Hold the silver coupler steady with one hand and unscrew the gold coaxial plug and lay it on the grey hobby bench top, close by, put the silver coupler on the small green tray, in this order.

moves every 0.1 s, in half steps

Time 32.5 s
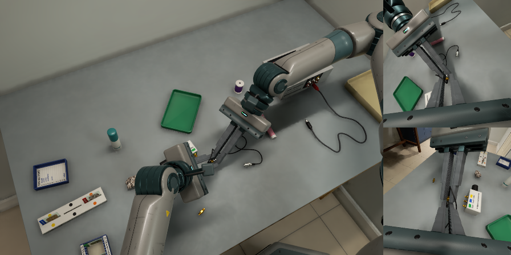C559 R522695339452571448427500568008e633636407 L521691338549571551539535415015e483643218

L501498498500500500500
hold
hold
L501498496487482487500e499488502
L501498496466450463500
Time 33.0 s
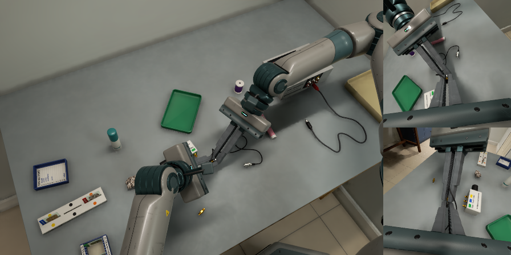C559 R522695339452571448427500569008e632636407 L521691338549571551545530416007e483643218

L501498496447422444500
L501498498436406432500
L501496498431400428500e498446506
L501496498430398426500
L501496496430398426500
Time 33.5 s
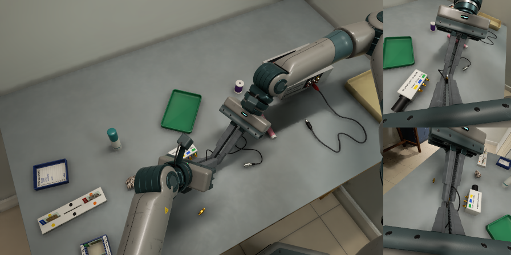C559 R522695339452570448427500568008e633636407 L521691338549571551587465465007e483634218

L501496496430398426500
L501496496430398426500
L501496496430398426500
L501496496430398426500
L501496496429398428500e513432523
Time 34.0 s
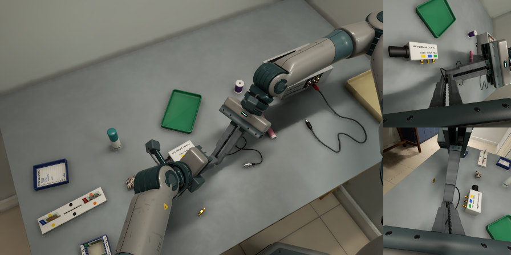C559 R522694339452570448427500568008e633636407 L521691338549570552549429550007e483622220

L499496496429398428500
L499496497430398426500
L499496496430398426500
L499496496428398425500
L499496496428400425500
